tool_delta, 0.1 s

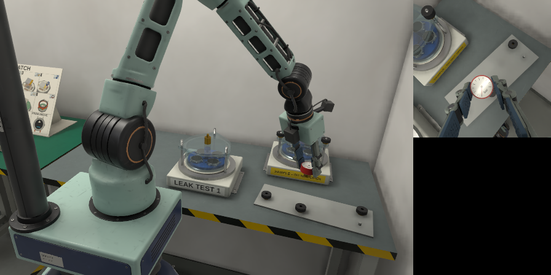R 298 440 791, 32 91 24, 60 0 -80, 42. Base. Camera 1437, 1 41 91, 100 -3 0

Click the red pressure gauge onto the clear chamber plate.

R493456469500500499490 B500500500
